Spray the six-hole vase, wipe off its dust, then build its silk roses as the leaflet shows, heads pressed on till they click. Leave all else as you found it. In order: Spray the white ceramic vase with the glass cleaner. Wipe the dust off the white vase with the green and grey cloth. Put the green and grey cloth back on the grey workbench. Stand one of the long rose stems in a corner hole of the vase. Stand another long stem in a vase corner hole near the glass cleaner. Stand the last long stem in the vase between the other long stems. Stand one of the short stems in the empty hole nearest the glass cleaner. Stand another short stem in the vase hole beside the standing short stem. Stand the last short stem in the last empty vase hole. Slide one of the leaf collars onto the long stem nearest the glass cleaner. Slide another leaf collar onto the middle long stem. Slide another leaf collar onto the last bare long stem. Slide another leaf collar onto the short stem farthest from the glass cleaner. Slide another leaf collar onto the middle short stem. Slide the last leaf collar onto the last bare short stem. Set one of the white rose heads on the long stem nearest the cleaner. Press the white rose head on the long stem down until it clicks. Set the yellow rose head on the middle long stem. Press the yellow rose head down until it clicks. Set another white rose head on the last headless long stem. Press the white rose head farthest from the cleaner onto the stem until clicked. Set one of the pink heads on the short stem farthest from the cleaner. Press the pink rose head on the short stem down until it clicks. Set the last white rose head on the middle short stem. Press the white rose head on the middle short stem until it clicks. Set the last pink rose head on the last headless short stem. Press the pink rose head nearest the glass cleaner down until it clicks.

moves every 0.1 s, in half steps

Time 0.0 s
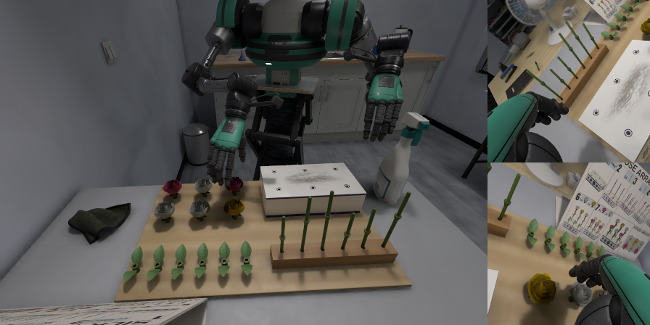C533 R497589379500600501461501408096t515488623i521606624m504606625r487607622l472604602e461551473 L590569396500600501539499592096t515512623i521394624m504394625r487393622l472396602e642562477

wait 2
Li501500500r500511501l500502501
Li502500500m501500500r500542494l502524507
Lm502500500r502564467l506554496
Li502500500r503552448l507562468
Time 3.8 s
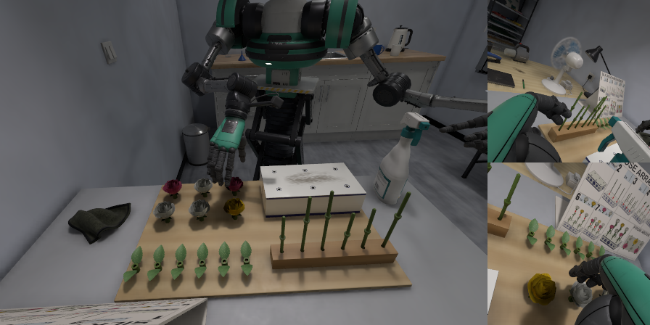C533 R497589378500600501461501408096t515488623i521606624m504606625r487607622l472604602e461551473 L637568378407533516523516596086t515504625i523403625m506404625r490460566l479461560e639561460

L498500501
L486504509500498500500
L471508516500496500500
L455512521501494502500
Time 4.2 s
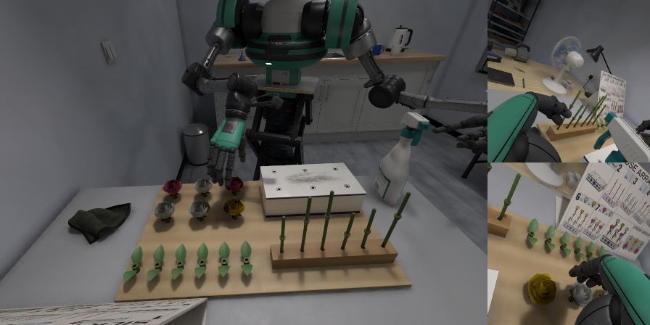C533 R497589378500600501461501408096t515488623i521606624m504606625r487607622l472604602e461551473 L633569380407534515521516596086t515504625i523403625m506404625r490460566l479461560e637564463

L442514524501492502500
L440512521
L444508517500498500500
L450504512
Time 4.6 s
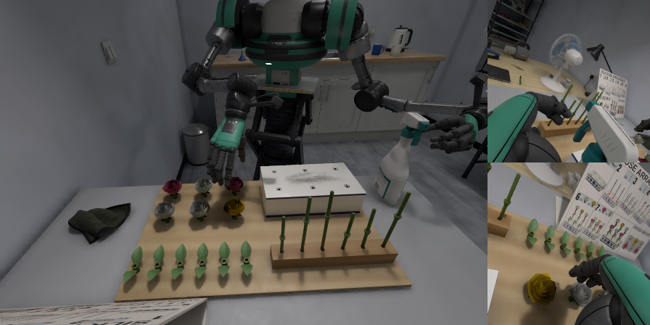C533 R497589379500600501461501408096t515488623i521606624m504606625r487607622l472604602e461551473 L620571384406533512518516597086t515504625i523403625m506404625r490460566l479461560e629570472

L458504509t500498500i500504500m500503500
L471500506t500493500i500509500m500508500
L483500504t500489500i500513500m500512500
L491500502t500490500i500511500m500511500
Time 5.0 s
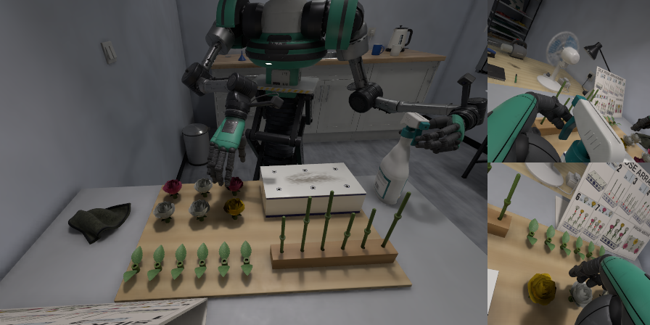C533 R497589378500600501461501408096t515488623i521606624m504606625r487607622l472604602e461551473 L615571385406533512518516597067t515495625i523414625m506413625r490460566l479461560e625573475

Lt500491500i500506500m501505500
Lt500497500i500501500m501503500
Lt500501500i500501500m500501500
Lt500497500i500504500m500503500r500500499l500500499
Lt500492500i500506500m500504499r500500497l501500497
Lt500489499i500507500m500505499
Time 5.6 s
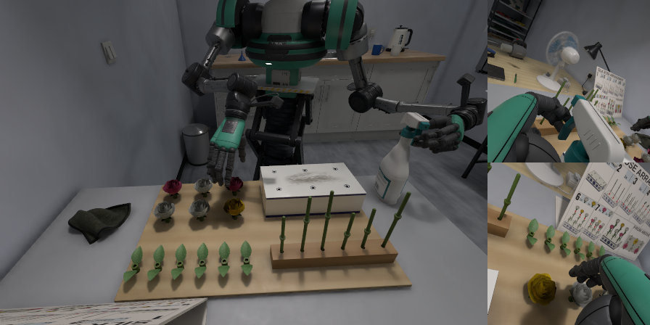C533 R497589378500600501461501408096t515488623i521606624m504606625r487607622l472604602e461551473 L614571385406533512518516597059t515491625i524416625m506418625r490460564l479461558e625573475

Lr500500497
Lt501489499i500508500m500506499r500500497l501500497
hold
Lr500500497
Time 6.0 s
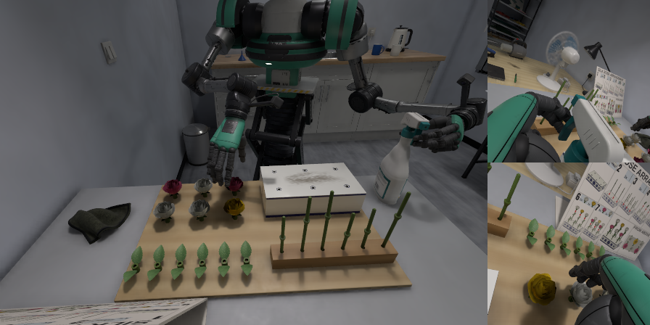C533 R497589378500600501461501408096t515488623i521606624m504606625r487607622l472604602e461551473 L614571385406533512518516597057t515490624i524417625m506420625r490460561l479461555e625573475

Lr500500497l500500498
hold
Lt501491500m500503500r500499497l500499498
Lt501492500i499506500
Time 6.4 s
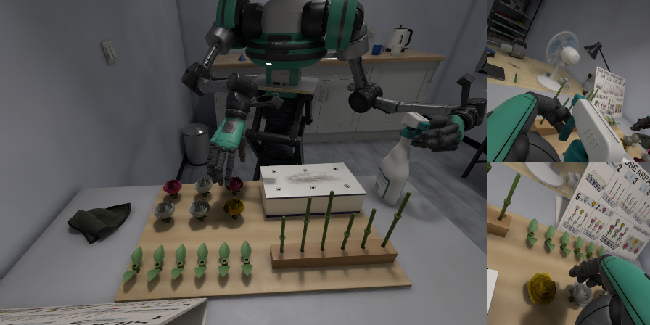C533 R497589378500600501461501408096t515488623i521606624m504606625r487607622l472604602e461551473 L614571385406533512518516597057t515490624i524417626m507420625r490460558l479460553e625573475

L501498502t501493500l500499499
Lr499498499l500499499
Lt501491499i499507499
Lt502489499i499508499m499505499l500499499
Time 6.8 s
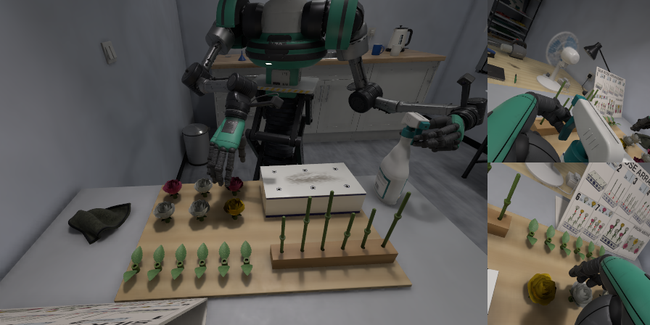C533 R497589378500600501461501408096t515488623i521606624m504606625r487607622l472604602e461551473 L615571385406533512518516597057t515491624i524417625m507420625r490458556l478459551e625573475

Lr500499499
Lt502490500i500507500
Lt502494500i500505500m500502499
Lt502496500i500504500m500501500r500500501l500500501
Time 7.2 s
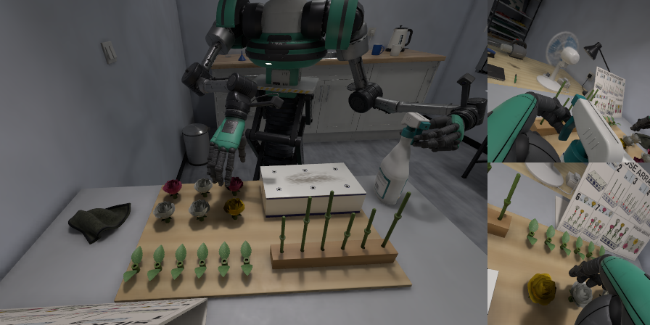C533 R497589378500600501461501408096t515488623i521606624m504606625r487607622l472604602e461551473 L615571385406533512518516597057t515490624i524417625m506420625r490457556l478459551e625573475

Lt501497500r500501502l501500502
Lt501495500r500501503l501501502
Lt502490500i499507500m500505499r500500501
L500496500t502487500i499508500m500506499r500499499l500500499
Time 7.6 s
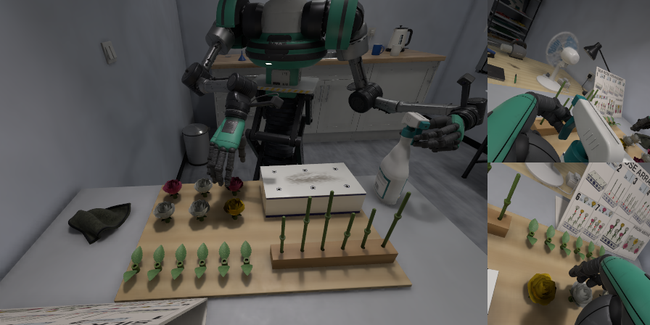C533 R497589378500600501461501408096t515488623i521606624m504606625r487607622l472604602e461551473 L615571385406533512518516597059t515491624i524416625m506419626r490458558l479459553e625573475

L500490500
L501478502t502487499i499509499m500506499r500499498
L500458503l500499499
L497444513500504500500t505486499
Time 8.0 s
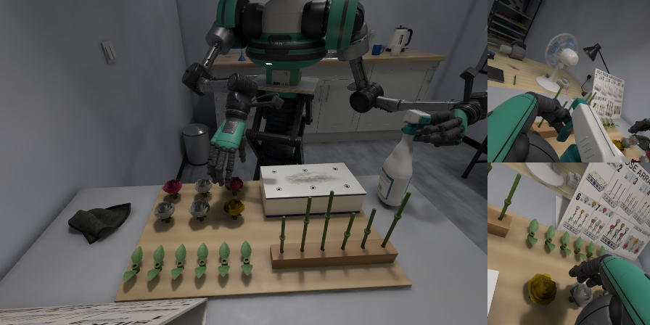C533 R497590378500600501461501408096t515488623i521606624m504606625r487607622l472604602e461551473 L614566386406533512518516597056t512491624i523419625m506420625r490457556l478458551e626572475

L489452540500514500500
L481466568500522500500t508487500i500506500
L475480580500526500500
L475488583502528499500e511494542
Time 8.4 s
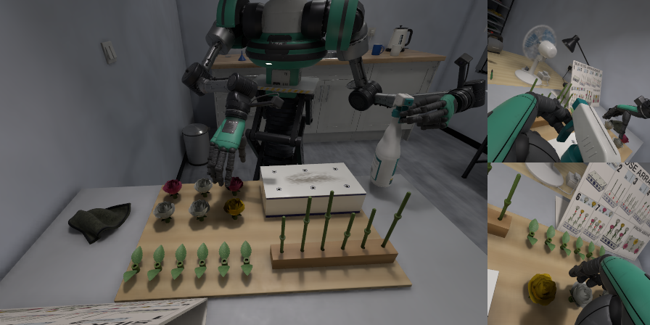C533 R497589378500600501461501408096t515488623i521606624m504606625r487607622l472604602e461551473 L610560400410533526533516593057t514492625i523419626m506420625r490457556l478458551e627572480

L475492583506530498500e532480551
L475494583509530495500e548466559
L475494583514530491500e553458558
L475494583517530489500e554452554
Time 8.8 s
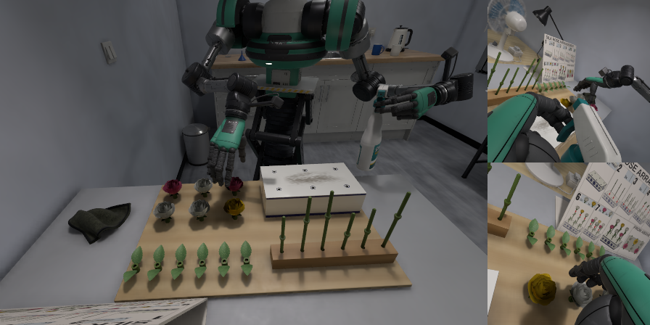C533 R497589378500600501461501408096t515488623i521606624m504606625r487607622l472604602e461550473 L606560416417534545550509586057t514491625i523419626m506420625r490457556l478458551e635566492

L474496581520530486500e552448548
L474496576520528486500e547448542
L480496561517522489500e531462529
L486498540512514493500e517478517
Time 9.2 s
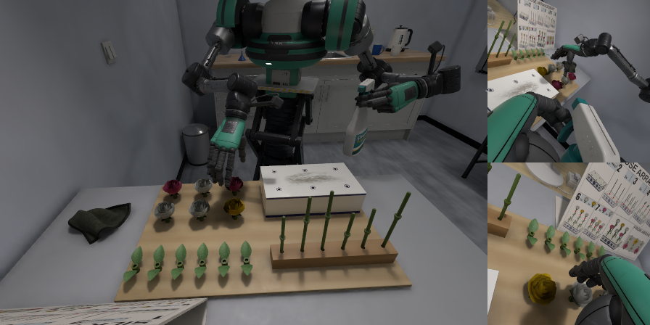C533 R497589379500600501461501408096t515488623i521606624m504606625r487607622l472604602e461551473 L601559434432534565567492574056t514491625i523419626m506420625r490457556l478458551e643556501

L492498519
hold
L500496500502502499500
Lt508487499i499506499
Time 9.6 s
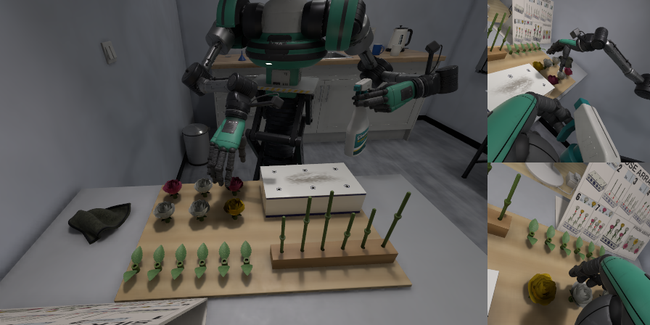C533 R497589378500600501461501408096t515488623i521606624m504606625r487607622l472604602e461551473 L600559435433533567568491572055t512490625i524419626m506420625r490457556l478458551e644555502

hold
Lt509480498i498510499m500509498
Lt510467493i498517497m500516496r500501501l501501501
Lt510457488i498522496m500520494
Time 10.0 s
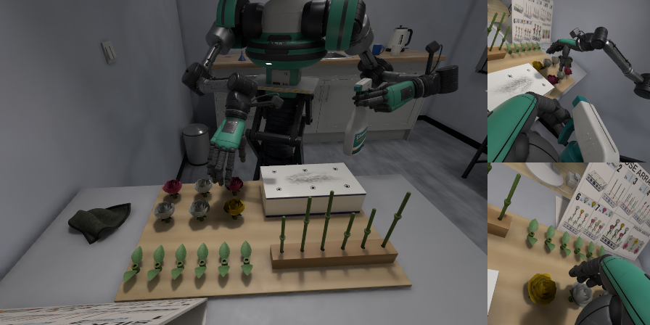C533 R497589378500600501461501408096t515488623i521606624m504606625r487607622l472604602e461551473 L600559435434533567569491572046t515484625i522421625m506426624r490457557l478459551e644555502

Lt509460488i499522496r499500500
Lt509458485i499528493m500519494l500499499
hold
hold
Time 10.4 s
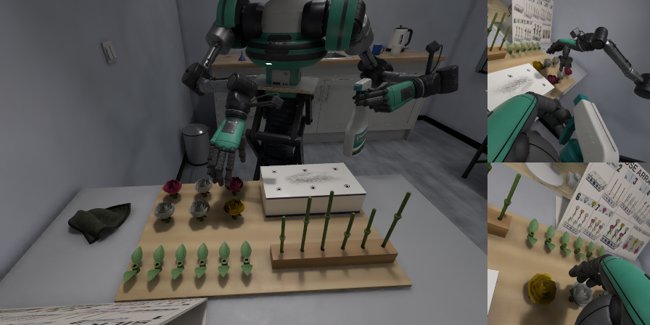C533 R497589378500600501461501408096t515488623i521606624m504606625r487607622l472604602e461551473 L600559435434533567568491572044t514483625i524422625m507427624r489457556l478458551e644555502

hold
hold
L500498500
hold
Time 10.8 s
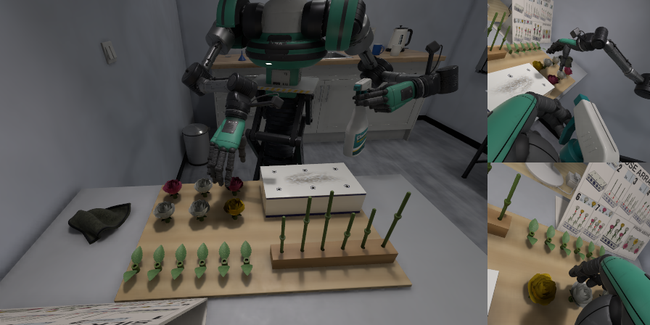C533 R497589378500600501461501408096t515488623i521606624m504606625r487607622l472604602e461551473 L600559435434533567568490572044t515484625i524422625m507427624r489457556l478458551e644555502

hold
L504496483500492500500
L510496466498484501500
L518496444497474503500
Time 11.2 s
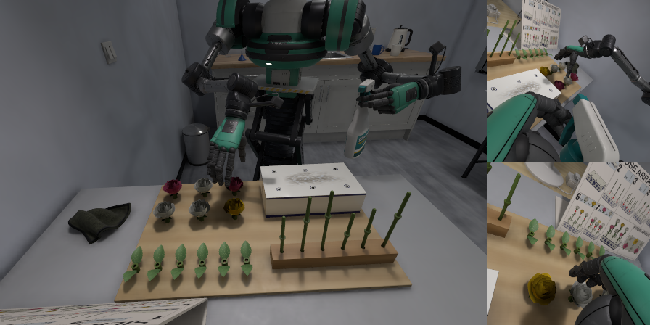C533 R497589378500600501461501408096t515488623i521606624m504606625r487607622l472604602e461551473 L601559430428533561563492578044t515484625i524422625m507427624r489457556l478458551e644556501

L523498427494468505500
L525498417494464505500
L524500416494464505500t508459486i497526494m499517495r500500499
L524502418494468505500
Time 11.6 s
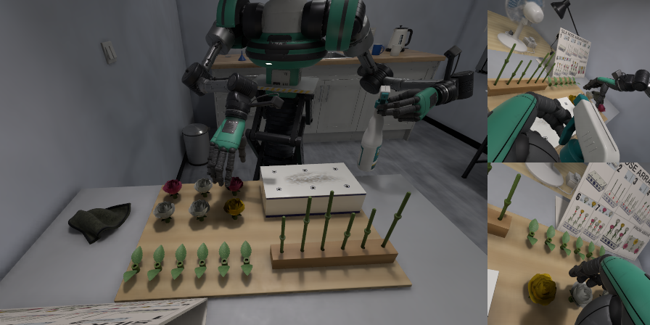C533 R497589378500600501461501408096t515488623i521606624m504606625r487607622l472604602e461551473 L606560411414531540541498591044t515484625i523422625m506427625r489457556l478458551e642560495

L522504423495472504500
L522504425495474504500
L520504427495474504500
L518508428497476503500t508460487m500516495
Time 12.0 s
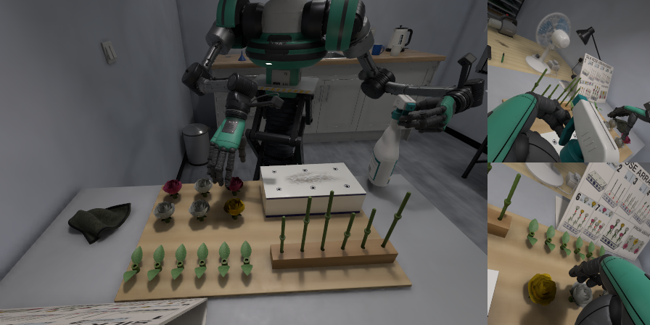C533 R497589378500600501461501408096t515488623i521606624m504606625r487607622l472604602e461551473 L611562394407529522524502597044t516484625i522422625m506427625r489457556l478458551e641562488

L517510432497478503500
L512518451497484503500
L507526476t506469492i499519496m500512496
L501526494500496500500t502489499i500507499m500504499
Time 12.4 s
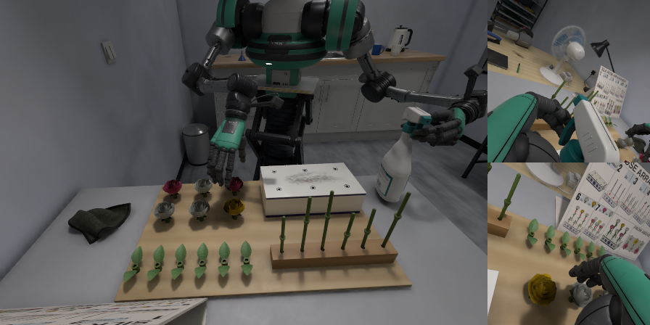C533 R497590378500600501461501408096t515488623i521606624m504606625r487607622l472604602e461551473 L613567385405528513515504599045t515484625i522422625m506427625r489457556l478458551e639564482

L500518500500498500500t500501500i500499500m500499500
L498514501t501501500i500498500
L498514501t503498500i500498500m500500499
L500514503t504496500i499498500m500502499
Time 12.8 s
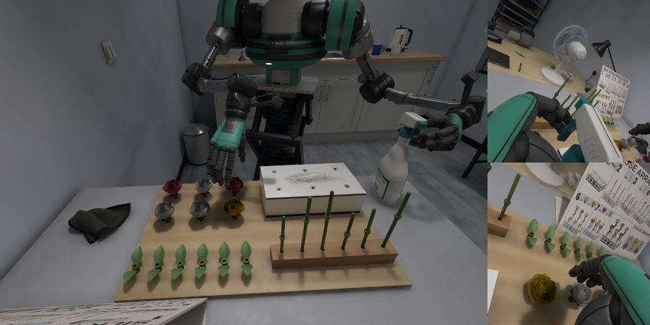C533 R497589378500600501461501408096t515488623i521606624m504606625r487607622l472604602e461550473 L613571385405527512514505599058t515492625i523418625m506420626r489457556l478458551e638565482

L500512503t500491499i501504500m500505499r501502510l501503509
L500508503t498482498i500510499m500510498r501502508l501503507
Lt498470495i500518498m500517496r500501504l501501503
Lt499465492i499521496m500519494r500500497l500500498
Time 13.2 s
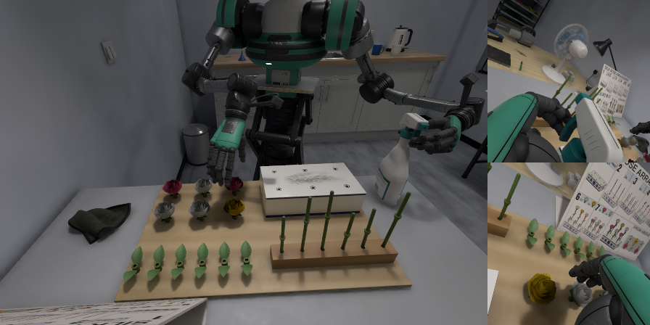C533 R497590378500600501461501408096t515488623i521606624m504606625r487607622l472604602e461551473 L613572385405527513514504599046t517484624i523421625m506427624r490459562l479460556e638565482

Lt497475495i499514498m500511497r500500497l501499498
Lt495483497i500511499m500506499r500500497l500499498
Lt496490499i500507500m500503500l500500498
L500502500t499497500i500503500m500502500r499500500l500501500
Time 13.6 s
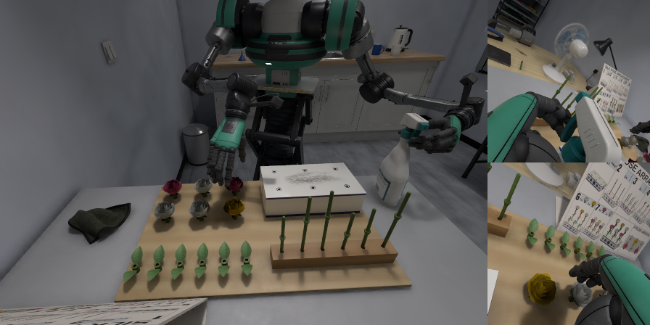C533 R497589378500600501461501408096t515488623i521606624m504606625r487607622l472604602e461551473 L613572385405528513514504599045t516484624i524420625m507427625r490459559l479460554e638565482

Lt501500500i500501500m500501499r500500502l500501501
Lt501500500i499500500m500501499r500500502
Lt500499500i499500500m500502499
Lt499499500i499499500m500502499
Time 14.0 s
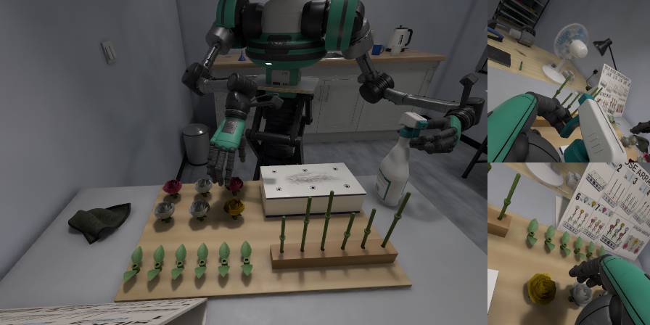C533 R497590378500600501461501408096t515488623i521606624m504606625r487607622l472604602e461551473 L613572385405528513514504599055t518490625i523417626m507422625r490459561l478461555e638565482

Lt498501500i500496500m500497499r500500501l500500501
Lt497505499i500492499m499491499r500500502l500500502
Lt496505499i500492499m499491499l501501502
Lt498504500i500496500m499493500r500500502l501501502
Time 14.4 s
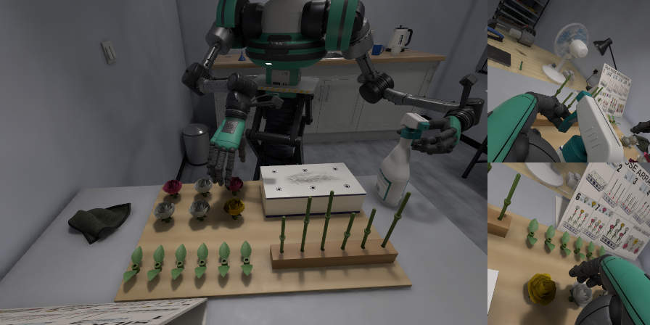C533 R497589378500600501461501408096t515488623i521606624m504606625r487607622l472604602e461551473 L613572385405528513514504599070t515494624i523409625m506411624r490459563l479461557e638565482

L500500500t499501500m499496500r500500502l501500502
L499500498i501502501r500500502
L497502497t500499500i501503500m500502500r500500502
L497504497i501504500m501503501l500500501
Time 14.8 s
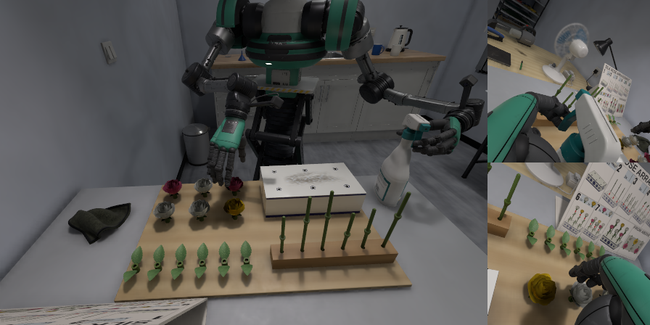C533 R497589378500600501461501408096t515488623i521606624m504606625r487607622l472604602e461551473 L613573385405528513514504599070t515495624i524409625m506410625r490459565l479461559e638566482

L500506500i500504500
L501506502l500500501
L501506502t500503500i499500500m500497500
L500504500496502498500t500509500i499493501m500492500
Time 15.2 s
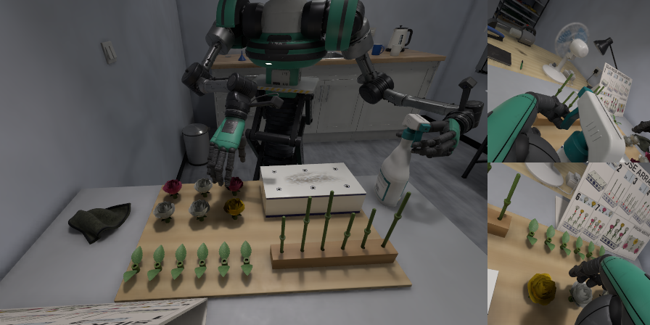C533 R497589378500600501461501408096t515488623i521606624m504606625r487607622l472604602e461551473 L613574385405528513514504599069t515495624i524409625m507411625r490459566l479461560e637566482

L500502503490504498500t500512500i499488500m500489500
L500498503487506497500i500490500e505496496
L500498503488508495500i500498500
L498498501488508495500i500502500
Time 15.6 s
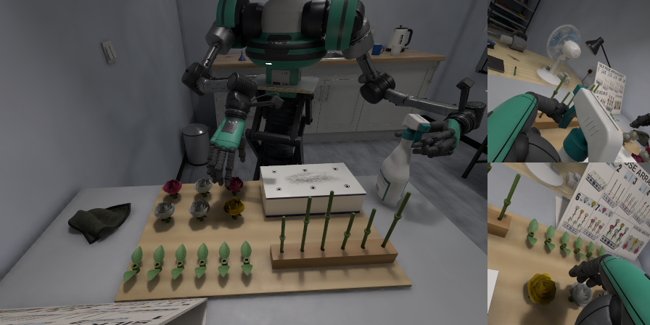C533 R497589378500600501461501408096t515488623i521606624m504606625r487607622l472604602e461550473 L613574385406532515519512597092t515507624i523399626m507401626r490459566l479461560e638565481

L498498501489506496500
hold
hold
L506498495500502500500
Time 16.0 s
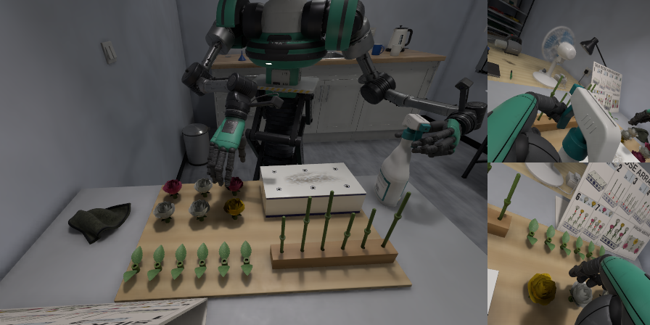C533 R497589378500600501461501408096t515488623i521606624m504606625r487607622l472604602e461550473 L613574385407534515522516596092t515507624i523400625m507400625r490459566l479461560e638565480

L515498487
L530500480
L545500476500502500500
L565494475
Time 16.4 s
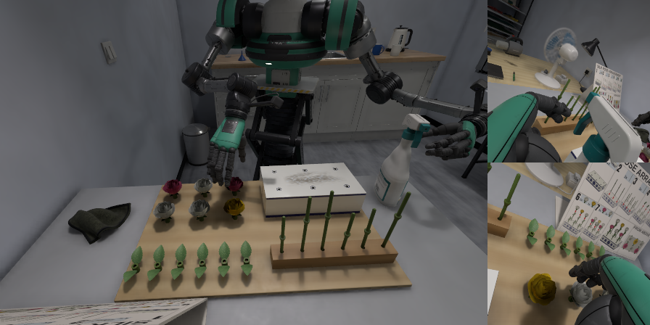C533 R497589378500600501461501408096t515488623i521606624m504606625r487607622l472604602e461550473 L619574382407533517523516596092t515507624i523400625m507400625r490459566l479461560e640563474

L573486479
L563456485
L541424490499500498500
L513404494495502497500
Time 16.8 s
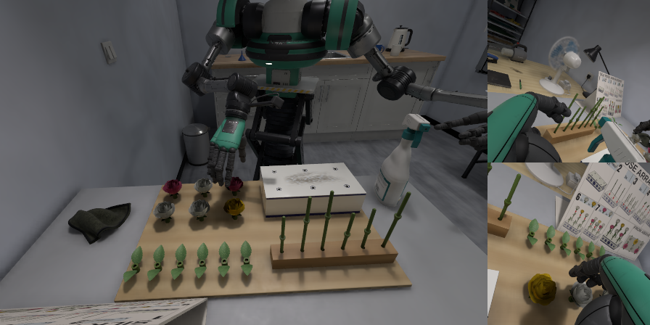C533 R497589378500600501461501408096t515488623i521606624m504606625r487607622l472604602e461550473 L632565378407534517523516596092t515507624i523400625m507400625r490459566l479461560e646557467

L492402496491506492500
L478422495483510486500
L471446493478514482500e514482486
L468466493476516481500
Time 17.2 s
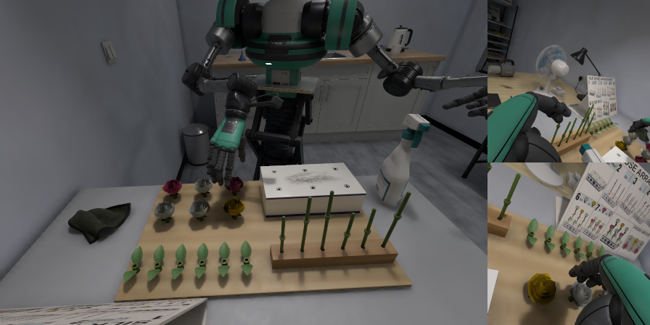C533 R497590379500600501461501408096t515488623i521606624m504606625r487607622l472604602e461551473 L628548377414547519534525591092t515507624i523400625m507400625r490459566l479461560e649553464

L467476491475516479500
L467480491474516480500
L468486493474516480500
L468490493475514479500
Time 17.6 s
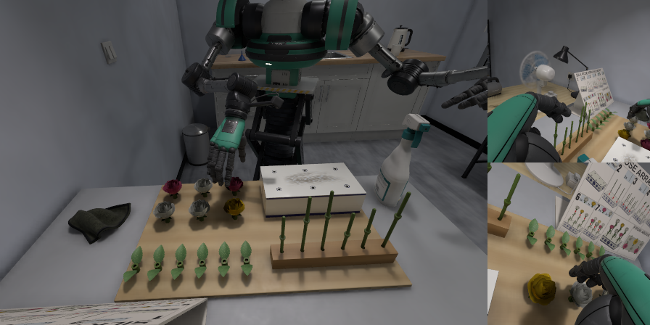C533 R497589378500600501461501408096t515488623i521606624m504606625r487607622l472604602e461551473 L621546375424563518549535580092t515507624i523400625m507400625r490459566l479461560e650551460

L468492493475514479500
L468494493475516479500
L468494493475516479500
L468496493475516479500
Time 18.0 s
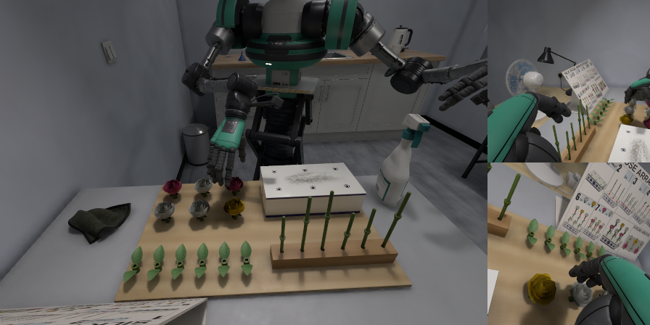C533 R497589378500600501461501408096t515488623i521606624m504606625r487607622l472604602e461551473 L616545373436575514562539568092t515507624i523400625m507400625r490459566l479461560e650549457

L466496494475516482500
L466496494474514480500
L466496494475514479500
L466496494475516479500
